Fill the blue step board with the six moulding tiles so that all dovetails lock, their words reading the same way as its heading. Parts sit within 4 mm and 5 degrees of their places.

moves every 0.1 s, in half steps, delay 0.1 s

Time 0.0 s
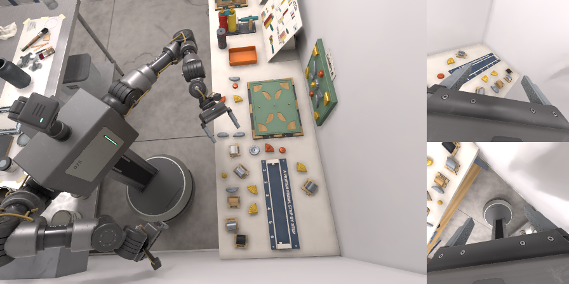C568 R421729247500600500442500418110e360629248 L489726347549536421420483443110e443716461

hold
R500494500 L500494500
R500482500e500482500 L500482500e500482500
R500464500e500464500 L500464500e500464500
R498448500e498450500 L498448500e500448500
R498444500e496448503 L498442500e502444500
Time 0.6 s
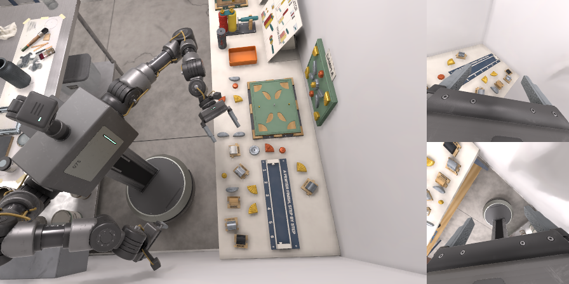C568 R421725247500600500442500418110e360626248 L489723347549536421420483443110e443712461

R498446500e496450503 L498444500e502446500
R500450500e498452500 L500450500e502450500
R500454500e500454500 L500456500e500454500
R500458498e502456498 L500460498e500458500
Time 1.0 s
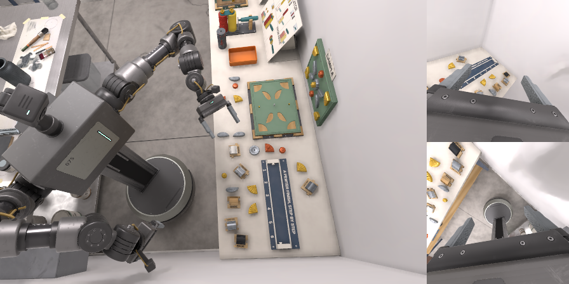C568 R421715247500600500442500418110e359616249 L489712347549536421420483442110e444702461

R500470498e506460497 L500468498e498468500
R500484500e506476497
hold
R500500500
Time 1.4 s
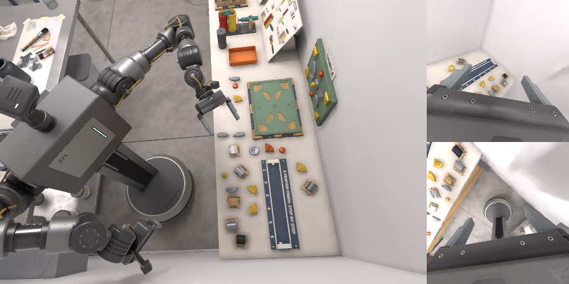C568 R421709247500600500442500418110e360609248 L489706347549536421420483443110e443695461

hold
hold
L498498500
B500500503
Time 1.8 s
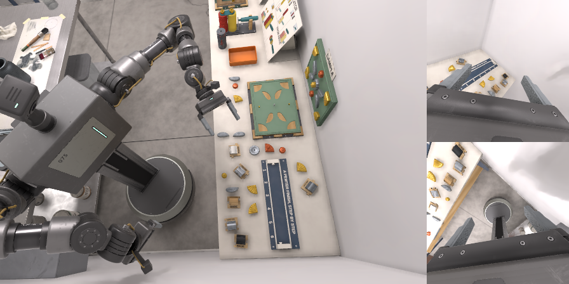C568 R421709247500600500442500418110e360609248 L489706347549536421420483443110e443695461

B500500509
B500500519
L501500504 B500500530
R501500504 B500500540
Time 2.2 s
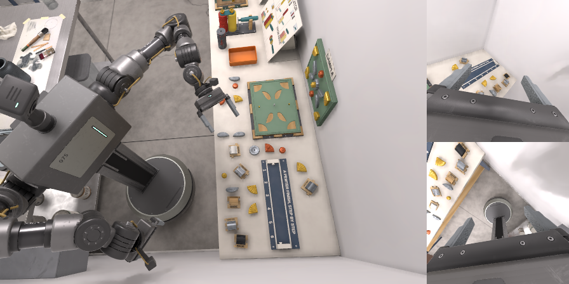C568 R425709249500600500445500416110e362609249 L489706352552536423422483440110e440696464

B500500549
R501498504 B500500556
R500498502 L498500502 B500500563
B500500569
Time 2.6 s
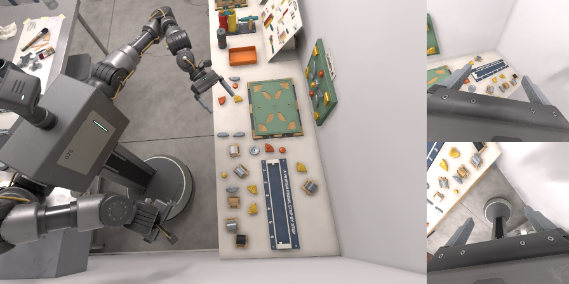C568 R438709265500600500458500409110e375609254 L486706375563536431432483429110e423696477

R500500502 L498498502 B500500574
B500500578
B500500581
B500500583
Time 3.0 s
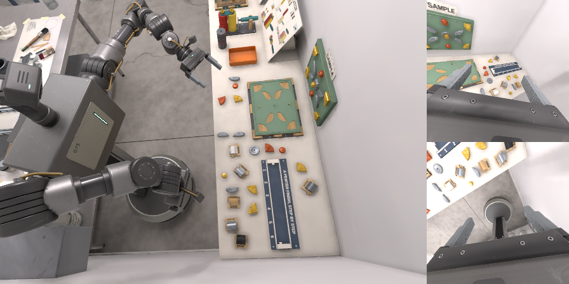C568 R453709290500600500479500402110e394609265 L475706408576536447449483416110e393697493

B500500584
B500500583
B500500581
B500500579
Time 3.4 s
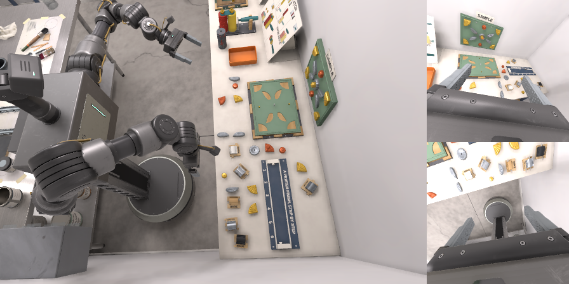C568 R462709320500600500503500400110e411609282 L456706441587536467471483406110e355697503

B500500574
B500500569
B500500563
B500500554
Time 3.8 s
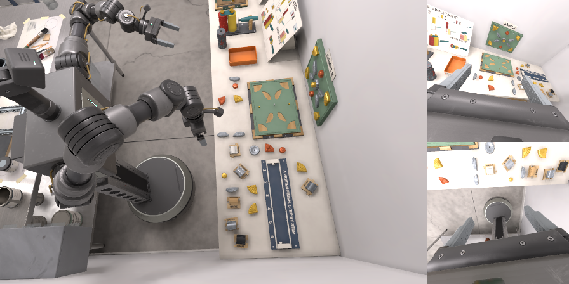C568 R465709348500600500524500403110e423609300 L432706465592536486491483402110e320697504

L502500498 B500500546
R501500496 B500500537
B500500529
R501500496 L501500496 B500500519
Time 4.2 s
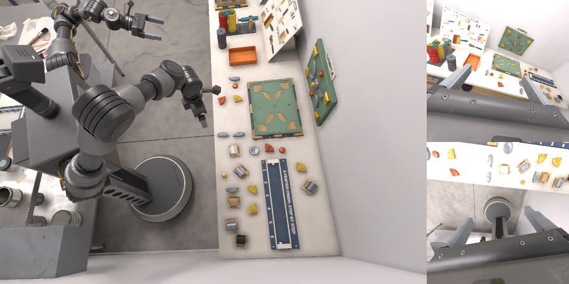C568 R463709365500600500537500407110e428609313 L416706476593536498504483402110e297697501

B500500509
R501500496 L503498495 B505500502
L504498497 B516500500
B529500499
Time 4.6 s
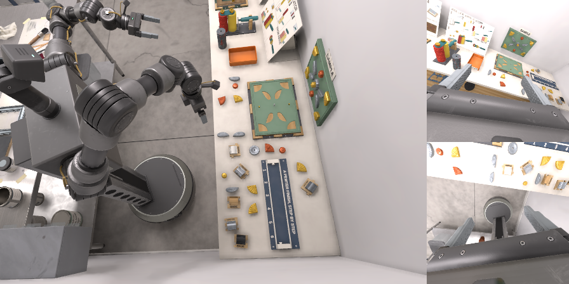C568 R463708368501600500539500408110e430609317 L414706478593536500506483402110e292696500

B541500499
B552500499
B560500500
L504502501 B565500500
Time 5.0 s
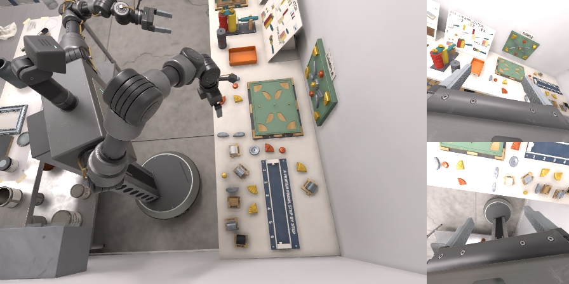C568 R480709375500600500539500408110e444609323 L431706486593536500507483402110e307696506

B565500500
B563500500
B560500500
B553500500
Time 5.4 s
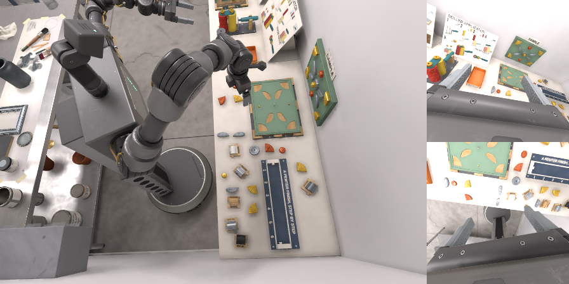C568 R506709386500600500539500408110e469609333 L457706496593536500506483402110e332696517

B542500500
B529500500
B516500500
B505500499
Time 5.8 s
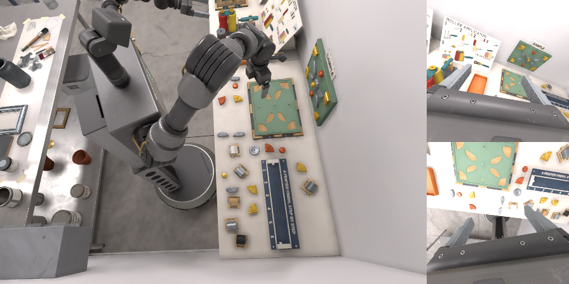C568 R522710393500600500539500408110e486609341 L473707503593537500507483402110e349696524

B500500494
B499500487
B500500479
B500500472
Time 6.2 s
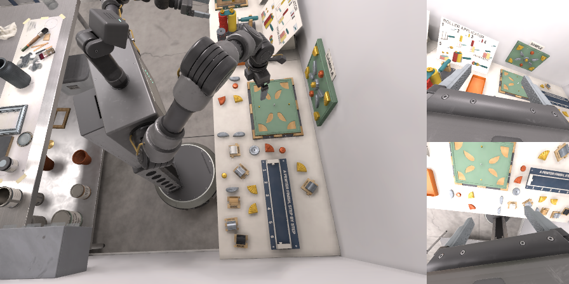C568 R520708389501600500537500407110e487609340 L474706501593536498504483401110e353696525

L508502499 B500500466
R501500496 B500500459
B500500453
L497498496 B500500447
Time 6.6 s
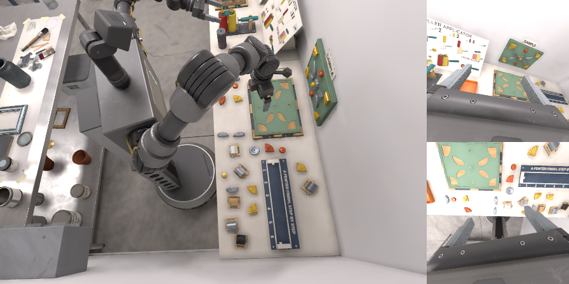C568 R523709376500600500527500404110e484609331 L489706491592536488494483402110e368695528

B500500442
B500500437
R502500498 B500500432
L500500498 B500500427
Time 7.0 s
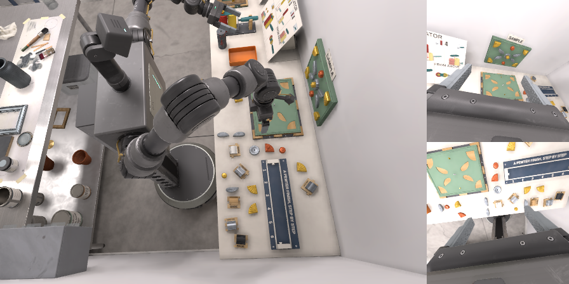C568 R522709353500600500509500400110e476609316 L508706473589536472477483404110e395695530

L499498496 B500500424
B500500421
B500500417
B500500415
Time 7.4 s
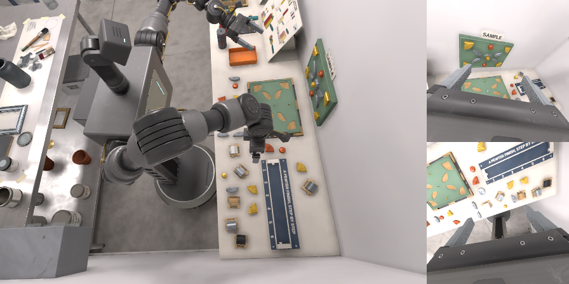C568 R515709323500600500487500401110e462609298 L528706443580536453456483412110e430694525

B500500413
B500500412
R498500498 B500500412
B500500413
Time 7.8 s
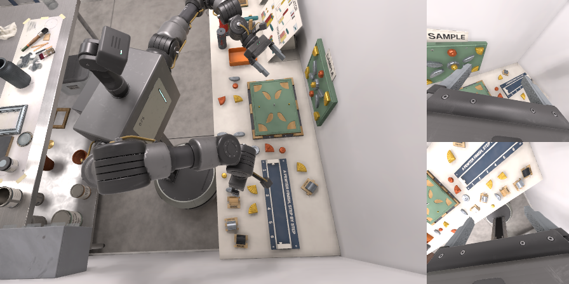C568 R499709294500600500462500407110e442609283 L543706406566536434435483426110e468694511

B500500413
B500500414
B500500416
B500500419
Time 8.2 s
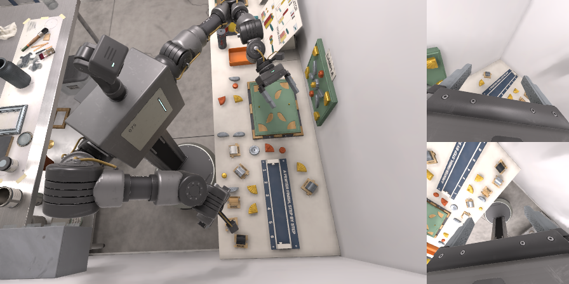C568 R477709269500600500440500420110e418609273 L547706367547536420418483445110e501694487

B500500421
B500500424
B500500428
B500500433
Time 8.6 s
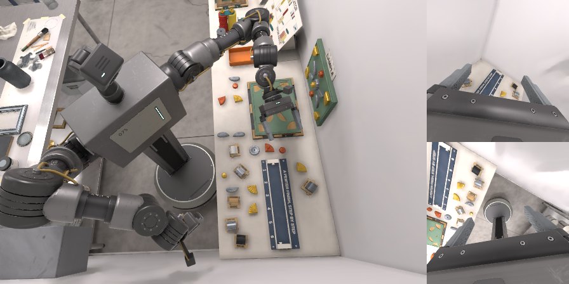C568 R452709252500600500424500435110e395609269 L543706332528536411408483464110e525694458

B500500438
B500500443
R500500502 L500500502 B500500450
B500500456
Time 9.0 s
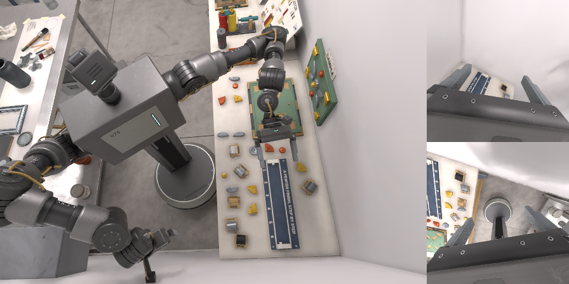C568 R430709244500600500413500450110e377609270 L534706306512536408403483481110e539694432

B500500462
R502498502 L500500502 B500500468
B500500474
L500500502 B500500481
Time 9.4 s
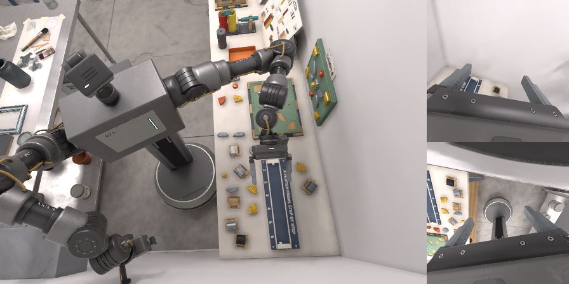C568 R417709240500600500409500459110e366609273 L526706291502536407402483492110e546695415

B500500489
R502500502 L501500504
R502500502
hold
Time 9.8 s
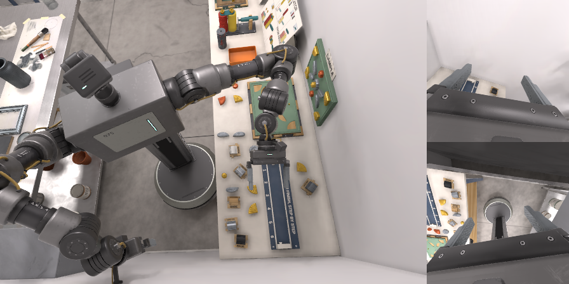C568 R413709240500600500408500462110e362609274 L524706288499536407402483494110e547695409

hold
hold
L498502500500500500460
L493518507502506500460
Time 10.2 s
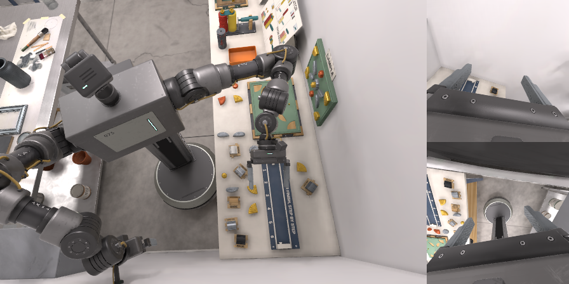C568 R413709240500600500408500462110e362609274 L524706288499536407402483494110e547696409

L489542518506512499460
L481572531510520500460
L476596540514526500472
L469614549518532497500
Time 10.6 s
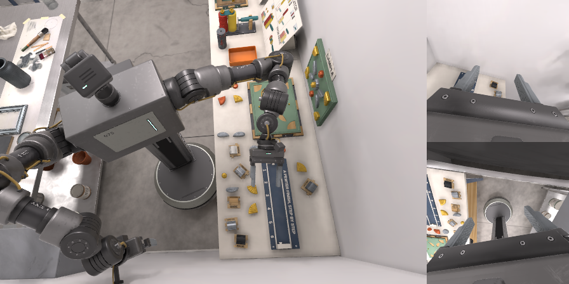C568 R413709240500600500408500462110e362609274 L521716292491540409401483503070e544705411

L466624554519536493500
L464628556519536491500
L464630556519538491500e474530526
L466628556517538489500e479518524
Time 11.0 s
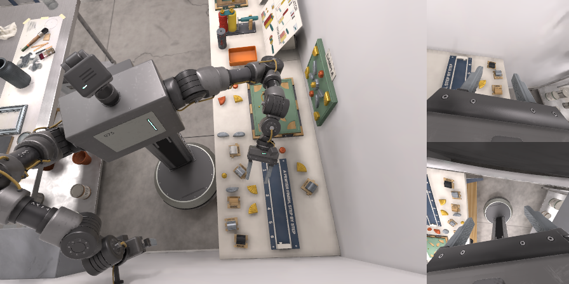C568 R413709240500600500408500462110e362609274 L515739302473551419404486523064e537719417

L469630558516538487500
L469630558514538486500
L469628560514538484500
L469626558511538482500
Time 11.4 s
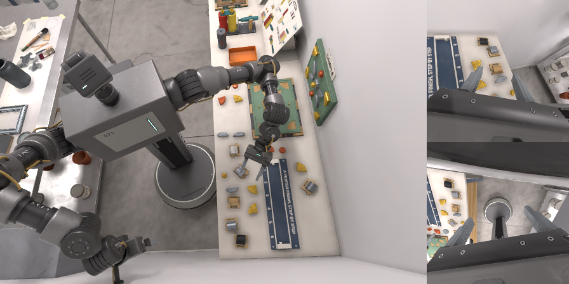C568 R413709240500600500408500462110e362609274 L509764313458562433412490546064e533723420

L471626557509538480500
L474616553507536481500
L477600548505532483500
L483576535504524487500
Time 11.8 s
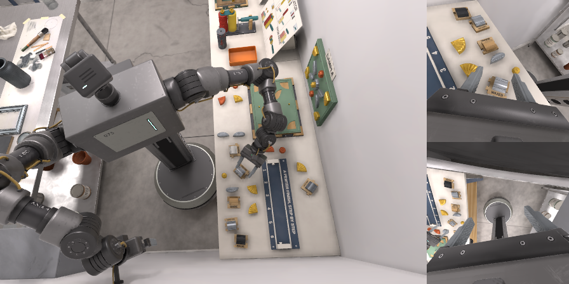C568 R413709240500600500408500462110e362609274 L503787323452570448425497566064e531726420

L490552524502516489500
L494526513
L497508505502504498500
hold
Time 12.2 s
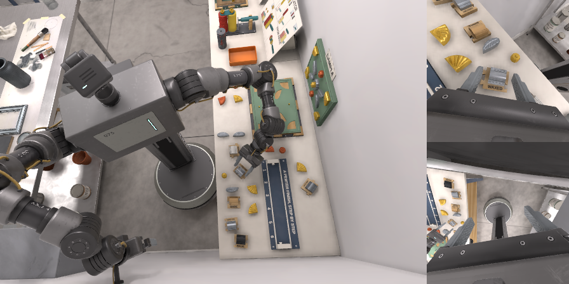C568 R413709240500600500408500462110e362609274 L501796327451574453431500573064e530729419

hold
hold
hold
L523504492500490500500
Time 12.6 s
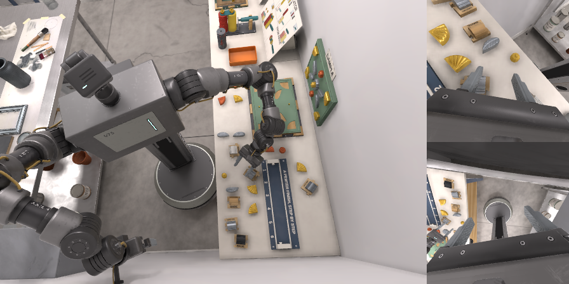C568 R413709240500600500408500462110e362609274 L501796327451574454432500573064e530729418

L544510483500480500500
L557514477500474500500
L555516477500476498500
L536520484500484498500
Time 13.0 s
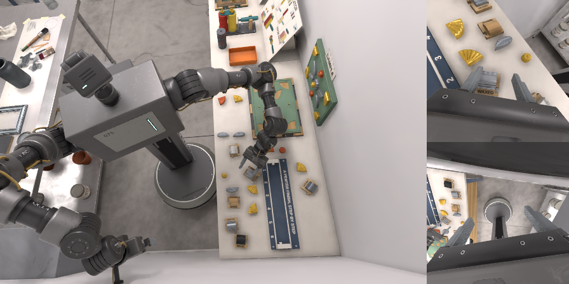C568 R413709240500600500408500462110e362609274 L509798324457574448423500564064e530730418

L517524493500492500492
L502524498
L498518500
L498514500e490514500
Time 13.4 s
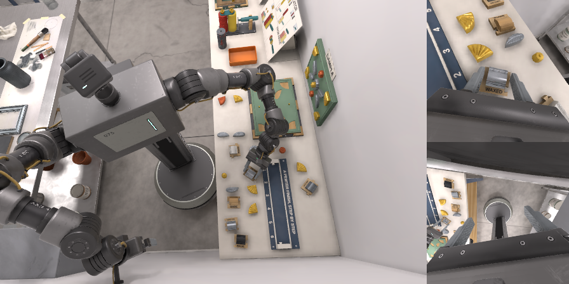C568 R413709240500600500408500462110e362609274 L512803323459574446420500560056e529732418

L500508500
hold
hold
L500500500
L500500500500500500474
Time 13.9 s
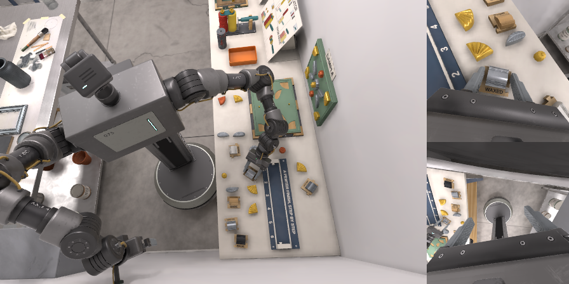C568 R413709240500600500408500462110e362609274 L512804323459574446420500560056e527734417

hold
hold
hold
hold
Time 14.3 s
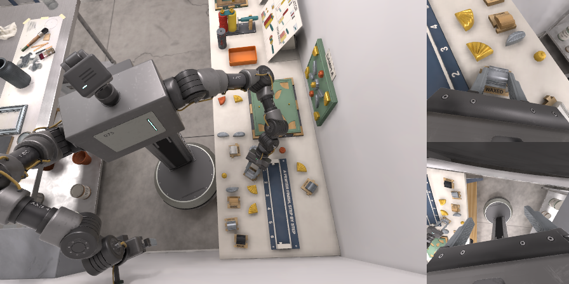C568 R413709240500600500408500462110e362609274 L512804323459574446420500560041e527734417

hold
L500470500
L500444498
L504436489500492498500
L510450474500480500500
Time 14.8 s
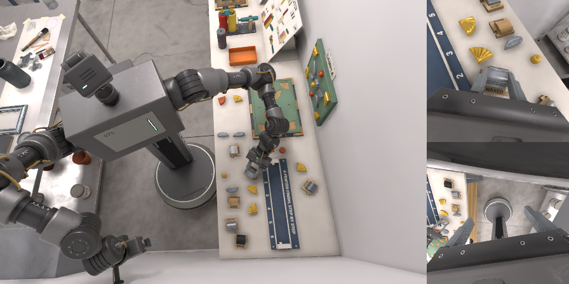C568 R414709240500600500408500462110e362609274 L513798322460574446420500560041e529731418

L519462454498464500500
L526470437498452500500
L535482426498442500500
L538492421500438500500
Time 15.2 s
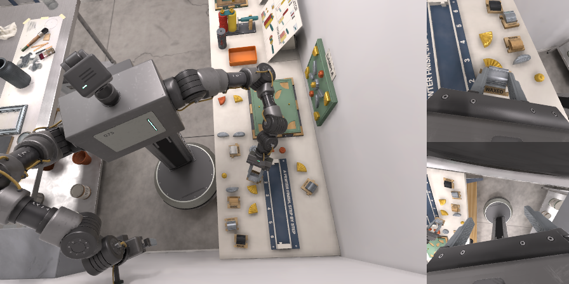C568 R413709240500600500408500462110e362609274 L517791313474574438408500538041e529732418

L538498419500436500500e470568450
L538500421500434500500e468572440
L540500421500434500500e464572429
L540500423500434498500
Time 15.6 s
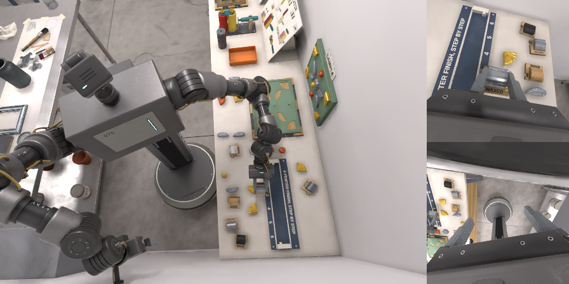C568 R413709240500600500408500462110e362609274 L525790298502574433400499497041e524743409

L538500423500434498500
L537500427502434500500
L539500425500434500500
L537500427500436498500
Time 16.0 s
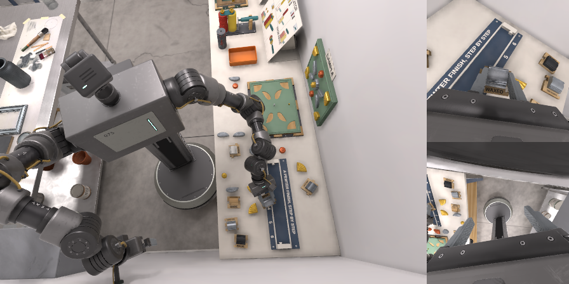C568 R413709240500600500408500462110e362609274 L533790284530574440411499455041e517755393

L535502430502436500500
L534500432502434500500
L534500432500434500500
L536500433500434498500
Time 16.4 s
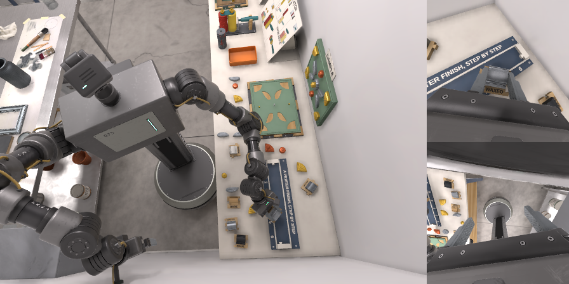C568 R413709240500600500408500462110e362609274 L539790270552574458437499422041e514759373

L536500432500436498500
L532500434502438500500
L527506439502442500500
L520514448500448500500
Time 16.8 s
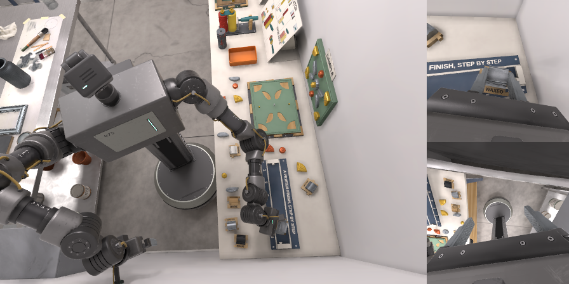C568 R414709240500600500408500462110e362609274 L547791258565574483475500403041e517750348

L516518459500460498500
L511518470500472500500
L505514483500484500500
L501512492500492500500
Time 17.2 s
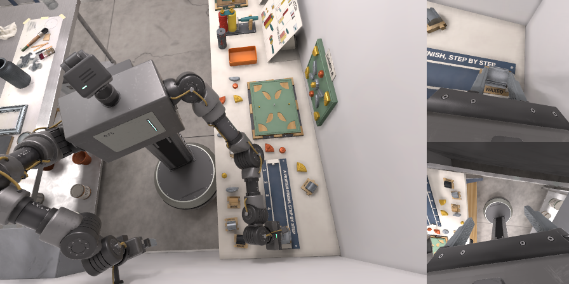C568 R413709240500600500408500462110e362609274 L550794250568574501501500400041e510744328

L500518498
L500526500
L500524500
hold
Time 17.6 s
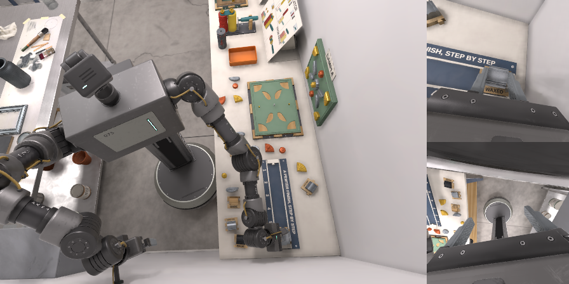C568 R413709240500600500408500462110e362609274 L550798250568573502503500400041e508743325

hold
hold
hold
L496502503500498502500
L496504503
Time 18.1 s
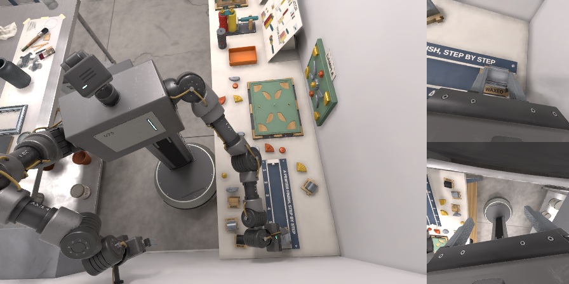C568 R413709240500600500408500462110e362609274 L550799249568574502503500400041e507743324

L496508501
L498512500
L498516500
L498518500
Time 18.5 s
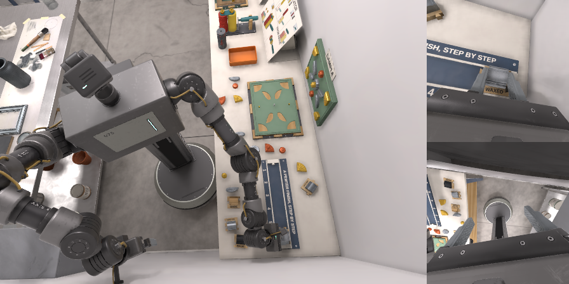C568 R413709240500600500408500462110e362609274 L550800250567574503504500400041e507743324

L500512500
hold
hold
hold
L500502500
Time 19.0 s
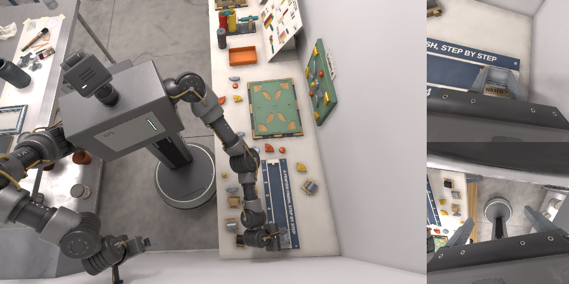C568 R413709240500600500408500462110e362609274 L549802250567574502504500400041e506744324

L500500500500500500515
hold
hold
hold
L500496502
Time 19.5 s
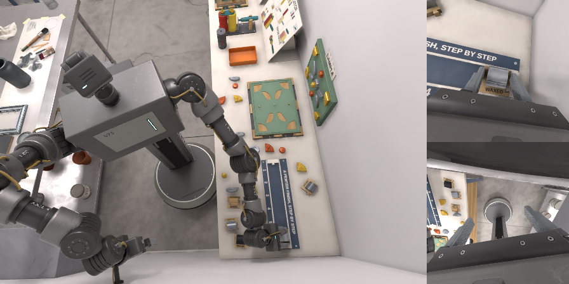C568 R413709240500600500408500462110e362609274 L549802250567574502504500400056e506744324

L500476502
L498458502500502500500
L488450500500510500500
L474456504500520500508
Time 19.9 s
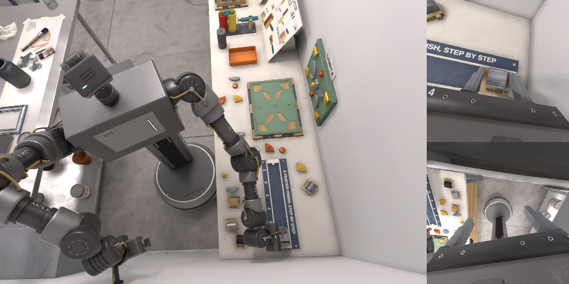C568 R413709240500600500408500462110e362609274 L549798250567574502503500400056e507743325

L457462507500532500500
L439472512500544498500
L425484514500554498500
L417494515500560498500
